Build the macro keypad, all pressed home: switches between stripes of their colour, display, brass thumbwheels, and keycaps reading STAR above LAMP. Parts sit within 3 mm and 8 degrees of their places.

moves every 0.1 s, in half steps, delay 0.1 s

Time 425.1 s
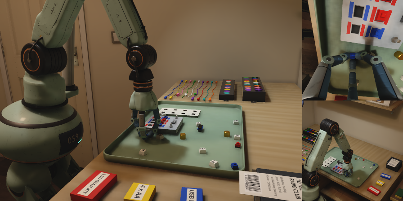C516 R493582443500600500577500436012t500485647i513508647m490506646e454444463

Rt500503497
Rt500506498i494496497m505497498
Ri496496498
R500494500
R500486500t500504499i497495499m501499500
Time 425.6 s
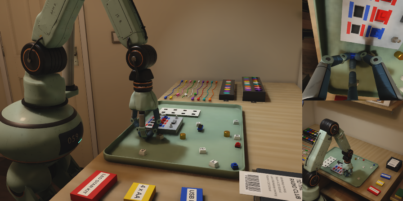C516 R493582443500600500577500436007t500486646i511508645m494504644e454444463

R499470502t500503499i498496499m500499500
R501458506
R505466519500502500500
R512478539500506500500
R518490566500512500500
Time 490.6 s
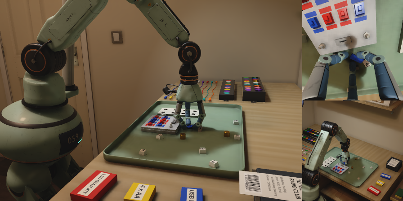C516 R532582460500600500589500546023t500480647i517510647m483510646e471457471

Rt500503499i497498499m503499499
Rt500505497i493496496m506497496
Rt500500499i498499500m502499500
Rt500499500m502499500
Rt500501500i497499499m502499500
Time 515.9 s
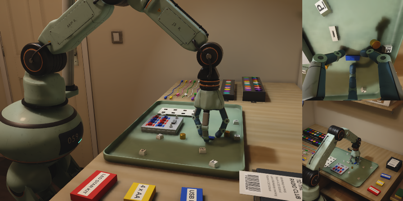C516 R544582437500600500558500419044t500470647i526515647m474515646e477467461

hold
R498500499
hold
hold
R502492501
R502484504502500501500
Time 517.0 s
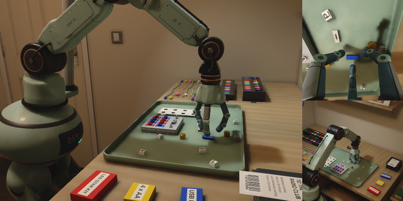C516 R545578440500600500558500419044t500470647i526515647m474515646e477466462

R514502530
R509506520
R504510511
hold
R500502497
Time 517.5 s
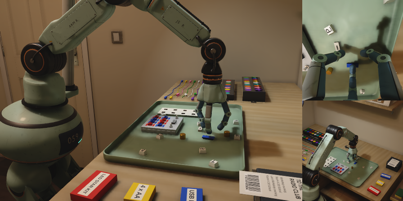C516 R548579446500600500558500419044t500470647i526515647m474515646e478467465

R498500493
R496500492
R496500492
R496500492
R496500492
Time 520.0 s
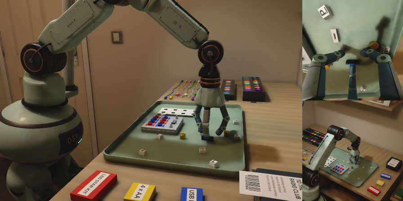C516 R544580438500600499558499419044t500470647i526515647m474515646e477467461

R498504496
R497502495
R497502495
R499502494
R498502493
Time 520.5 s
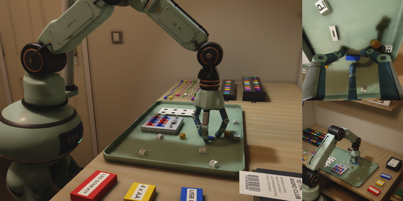C516 R544581437500600499558499419044t500470647i526515647m474515647e477467461

R498500493
R496498492
R496498492
R496496492t500497500i503502500m498502500
R497488495
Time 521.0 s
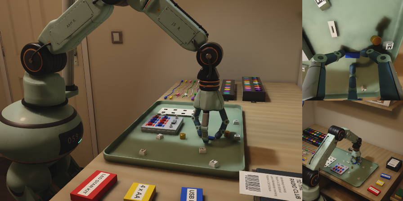C516 R543581435500600499558499419044t500470647i526515647m474515647e477467460

R497482495t500495500i505503500m495503500
R495480491t500495500i504502500
R493480484
R491484477m498501500
R487490474
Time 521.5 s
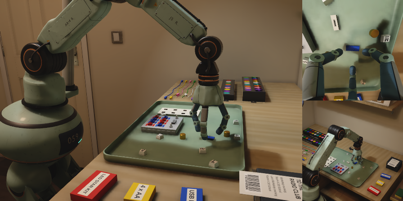C516 R541576432500600499559499419056t500463647i531518647m469518647e475465459

R491494480
R495498488
hold
hold
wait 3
R505500509502500501500t500505500i495497500m505497500
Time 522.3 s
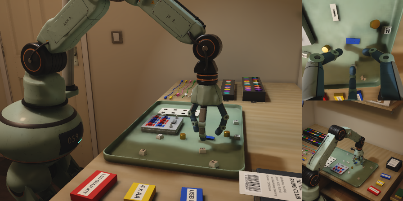C516 R539575428500600499558499419057t500463647i532518647m468518647e473464457

R509502520503500500500
R515504533t500505500
R520504542i497498499m503498499
R522504549t500505499i494496498m506496498
R522506552t500502499i497498499m503498499
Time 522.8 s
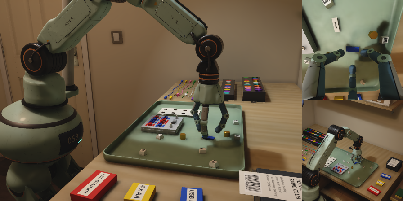C516 R543576435500600500558500419046t500468647i527515647m473516647e475465460

R520508545t500501500i501501500m500500501
R516508537t500499501
R509510523
R504510511m499501500
R502506501i500500501
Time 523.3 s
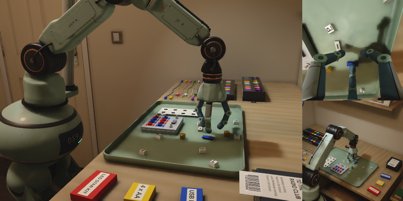C516 R547578446500600500558500419043t500470647i526515646m474515647e478467465

R500502497
R497502495
R496500492
R496500492
R496500492
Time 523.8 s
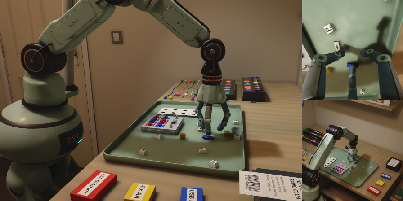C516 R547579445500600500559500419044t500470647i526515647m474515647e478467464

R496500492
R496498492
R496500492
R498502493
R498502493
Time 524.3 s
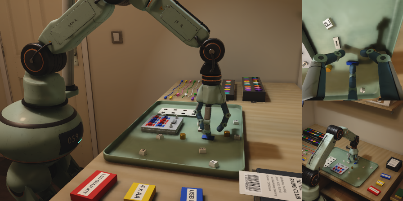C516 R546579443500600500558500419044t500470647i526515647m474515646e478467463

R497500495
R497500495
R497502495
R498502496
R498502496
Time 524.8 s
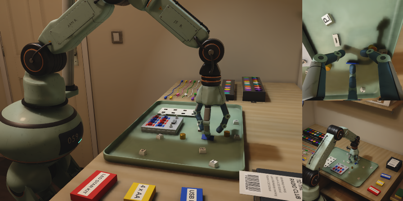C516 R545579441500600500559500419044t500470647i526515647m474515646e477467462

hold
hold
hold
hold
hold
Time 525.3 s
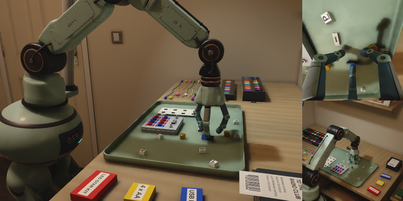C516 R545579441500600500558500419044t500470647i526515647m474515646e477467462

R500502497
R498504496
R499504494m499500501
R499506494
R497506495m498501501
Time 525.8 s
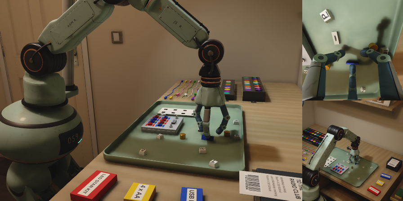C516 R545580440500600500558500419043t500470647i526515647m475514646e477467462

R497508495m497502502
Rm495503502
hold
Rm493504503
hold
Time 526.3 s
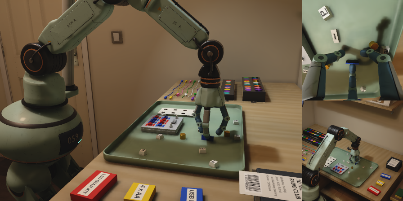C516 R544580439500600500558500419041t500470647i526515647m477513645e477467461

Rm492505503
Rm492505503
hold
Rm501500500
Rm504498499
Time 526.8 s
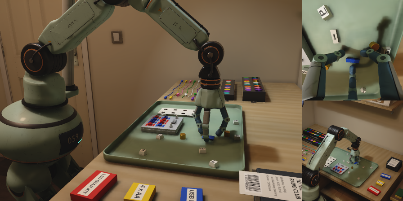C516 R544581439500600500558500419048t500470647i526515647m469518648e477468461

hold
Rm503498499
hold
R500492497
R498486496
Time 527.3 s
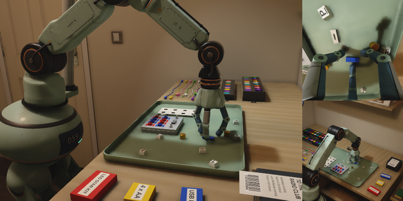C516 R544581439500600500558500419044t500470647i526515647m473515647e477467461

R500484500
R504488508
R509492518
R509498523
R510502526
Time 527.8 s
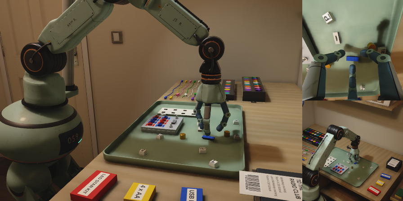C516 R546577441500600500559500419044t500470647i526515647m473515647e477466462

R509504523
R506506515
R504508508
R502508501
hold
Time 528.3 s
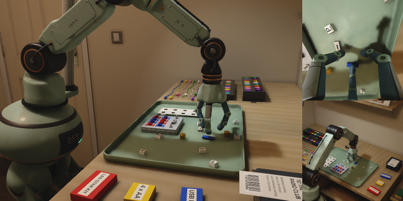C516 R547579445500600500558500419044t500470647i526515647m473515647e478467464

R498500493
R496500492
R496500492
R496500492
R496500492
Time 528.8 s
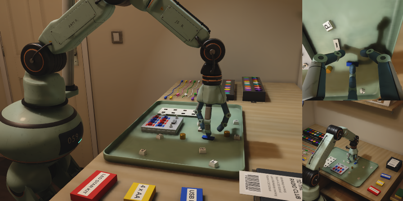C516 R547579444500600500558500419044t500470647i526515647m474515647e478467464

R496500492
R496502492
R496502492
R497500495
R497500495
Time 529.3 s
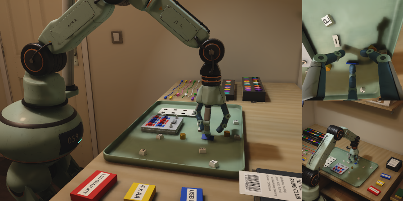C516 R546579441500600500559500419044t500470647i526515647m474515647e478467463

R498502493
R498502493
R498502496
R498502496
R498504496m500501500
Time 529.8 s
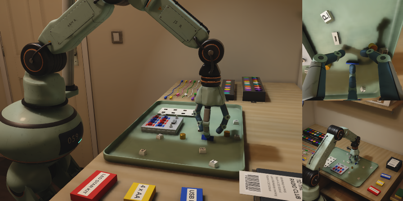C516 R545579440500600500558500419044t500470647i526515647m474515647e477467462

R498504496
R498504496
R498506496
R498506496m498502501
R498506496
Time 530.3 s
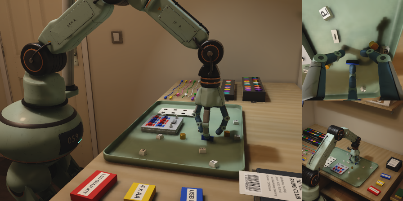C516 R544580439500600500558500419043t500470647i526515647m475514646e477467461

R500506497
hold
hold
Rm500499500
hold
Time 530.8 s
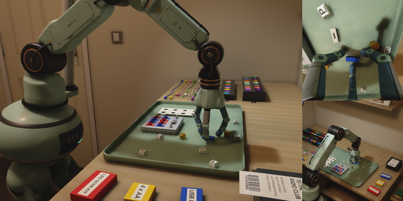C516 R544581438500600500558500419045t500470647i526515647m473516647e477467461

hold
R500492500500506500500t500504499i496498499m504498499
R500486500500510500500t500511496i487493495m512493495
R502484501500508500500t500505500i495497500m505498500
R502486504t500508501i493496501m507496501
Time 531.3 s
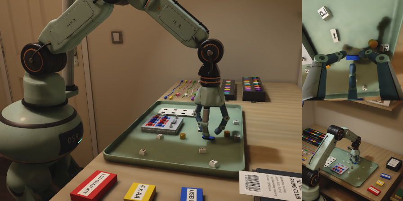C516 R544579438500600500555500416030t500477645i519512645m479512645e477467461

R504490508t500504499i495497498m506497498
R505496512t500518491i478487487m522487487
R507500514t500502499i498498499m502499499
R507504514t500512495i486492492m513492493
R505508509t500493506i509506507m492505507
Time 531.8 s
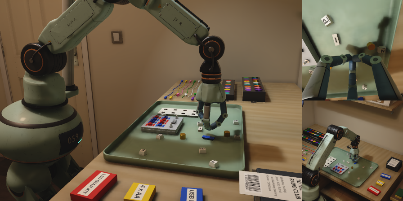C516 R546577441500600500554500416004t500488642i508504641m491505641e477466462

R503508505t500504498i493496497m507496497
R502508504t500492505i509506506m491506506
R502506501m494504504
R498504499t500494503
R498502496t500498501i504502502
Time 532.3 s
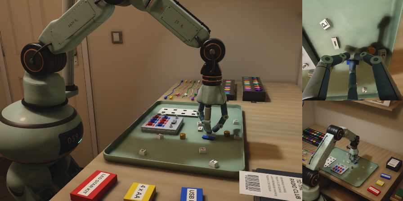C516 R546579442500600500554500416015t500483646i513508646m486508646e478467463

R497500495
R496500492
R496498492
R496500492
R496500492
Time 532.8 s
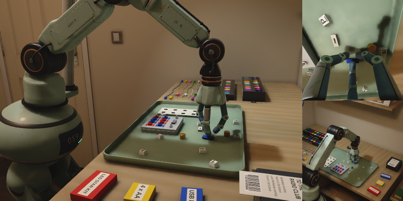C516 R546579441500600500554500416019t500482647i515509647m485509647e477467462

R495500493
R495500493m499501500
R498502493
R498500493
R497500495
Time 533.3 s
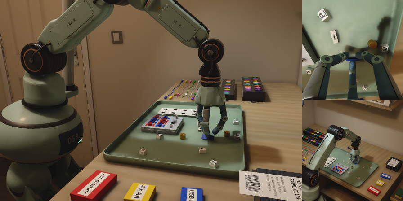C516 R545579439500600500554500416019t500482647i515509647m485509647e477467461

R497500495
R497502495
R499502494
R499502494
R497502495
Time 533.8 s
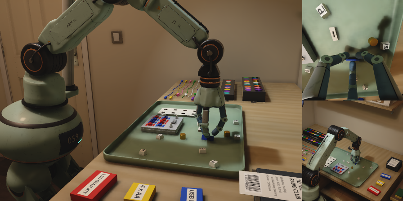C516 R544579437500600500554500416019t500482647i515509647m485509646e477467461

R497502495
R497502495
R497504495
R498504493
R498504493m499499501
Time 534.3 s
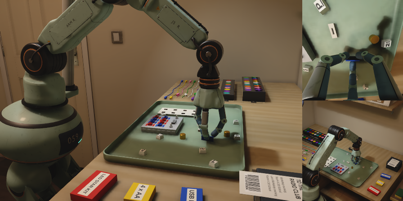C516 R543580436500600500554500416019t500482647i515509647m485509646e476467460

R497502495
R497502495
R497500495m501500500
R498500493
R498498493
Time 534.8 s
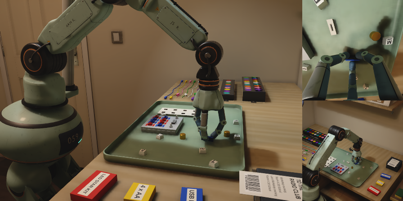C516 R542580434500600500554500416019t500482647i515509647m484509647e476467459

R497498495
R497496495
R498492496
R498488496
R498486496t500495500i505503500m495503500
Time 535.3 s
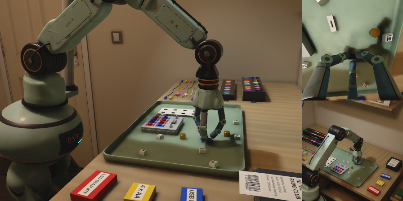C516 R541579432500600500554500416019t500482647i515509647m485509647e476466458

R496484492t500488500i511506500m489506500
R495484488t500495500i504503500m496503500
R491490485t500487500i512507500m488507500
R490496484t500489500i510506500m490506500
R493500486
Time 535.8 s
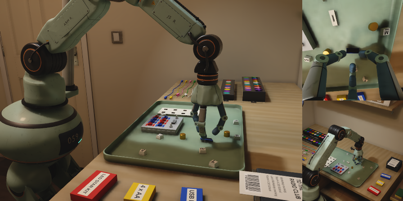C516 R540576430500600500554500416042t500470647i525514647m475514647e474464458

R496500492
hold
hold
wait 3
R500500497495502503500
R500500497489502507500
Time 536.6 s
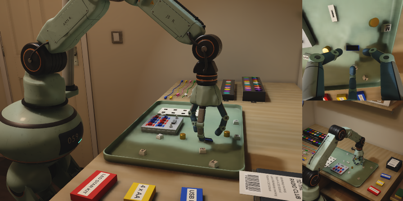C516 R539576428500600500554500416058t500463647i532519647m468519647e473464457

R502502501482502509500
R502502504474500513500
R502502507466500516500
R504504508462500518500
R506504508461500520500
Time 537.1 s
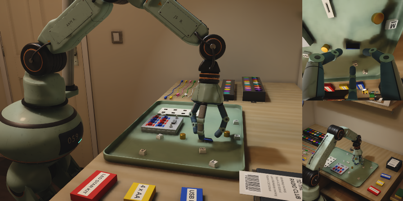C516 R539576428489598481554490416058t500463647i532519647m468519647e477466462

R506504508461500520500
R505504507465500518500
R502504507469500516500
R502504504478500511500
R503502503488500505500
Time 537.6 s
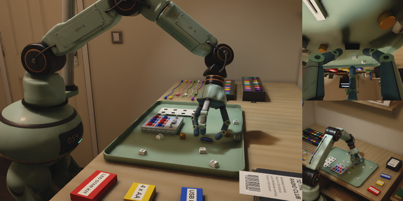C516 R539577429473583451557472423058t500463647i532519647m468519647e485476471

R502502501493500502500
hold
hold
hold
hold
R497508500500498500500
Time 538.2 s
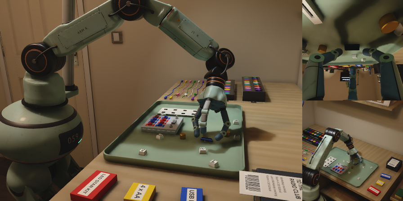C516 R540577429471579445558469425058t500463647i532519647m468519647e487479473

R496516502502496501500
R499516502
R500510500
R500506500
Rt500506500i495497500m505497500
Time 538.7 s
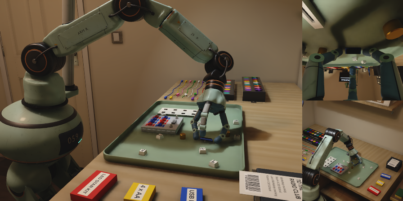C516 R539579429471579445560470426057t500464647i532519647m468519647e487479473

Rt500511500i490494500
R501504498500500497500t500510500m505497499
Rt500505500i495497500m505497500
Rt500499500i500499500m505497500
Rt500501500i498498499m502499500
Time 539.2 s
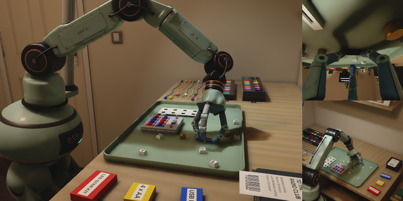C516 R539580429472579446559470426043t500471647i525516648m474515647e487479472

Rt500505498i493495497m503498498
Rt500509497i489492495m507496496
Ri490493496m506496497
Ri492492497
hold
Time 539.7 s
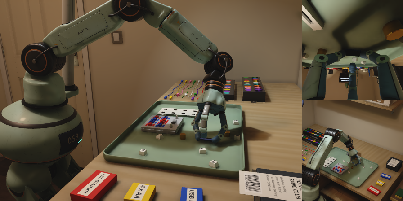C516 R539580429472579445559469426035t500473646i522517646m481511644e487479472

R500494500t500506499i495491498m499501501
R500488500t500504499i498492499m496502502
R500484500504500498500
R498482499509500495500m497502501
R497486495518500491500
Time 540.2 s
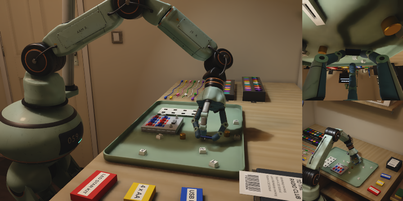C516 R539577429473581447559470425038t500472647i524516647m479512645e486477472

R498494493527500489500
R498496493533500485500
R496494492538500482500
R494494492541500482500
R495496493539500480500
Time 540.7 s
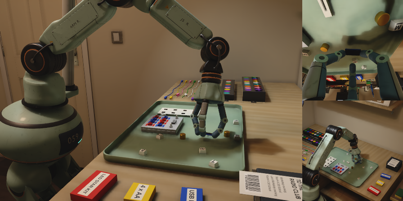C516 R539576428485595472556485418039t500472647i524515647m478513646e479468466

R497498495535500482500t500506498i495493497m501499499
R498498496530500486500i494493497m502499499
R498498496522500489500i495493497
R500498497514498493500t500505498i496494498m499500500
R496490505507492498500
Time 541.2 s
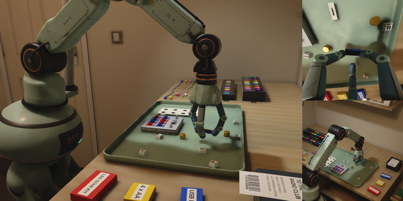C516 R539575428499600498555499416037t500472647i524515647m479512645e473464458

R494480511503482500500
R489480522500466500500t500505499
R483486533500450500500i495493498m501500500
R480490543500438500500t500506499
R478494549502430501500t500507498i494492498m503499500
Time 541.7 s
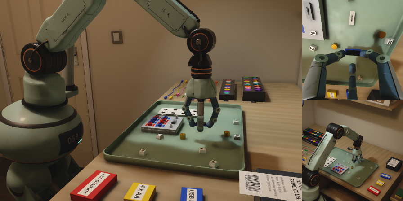C516 R536571434500600500578500437038t500472647i524515647m478512645e470459459

R477498551500426503500t500508497i493492497m503498499
R476500548500428500500i492491496m503498499
R476500548500428500500
R477498551500426500500
R477502551502426501500
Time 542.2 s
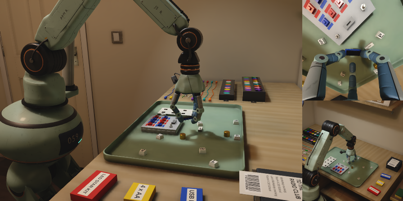C516 R529571447500600500600500502035t500473647i524516647m482510644e466453466

R478504549502426501500
R479506542500434500500
R482506537500446500500
R487506528502460501500
R492504516502476501500t500506498i494491497m499501500
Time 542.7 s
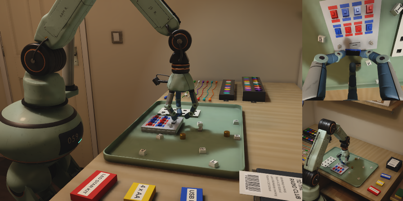C516 R524572459500600500581500559035t500472647i523516647m482510644e463449471

R498502506500490500500t500504498i497493498m496502501
Rt500504499i497494499
R500500500m497502501
Rt500505499
Rt500506498i495493498m501500500
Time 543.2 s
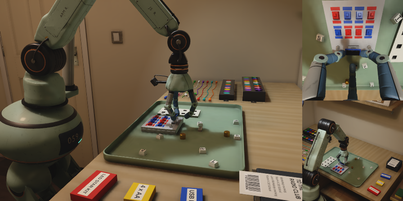C516 R523572461500600500576500565038t500472647i525515647m478512645e462449472

Rt500505498i496494498m500500501
hold
hold
R497504503500496500500
R498506506500492500500
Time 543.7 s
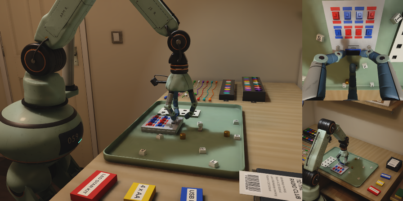C516 R523572461500600500576500565039t500472646i525515647m478513646e462449472

R499508504
R499508502
R500506500
hold
hold
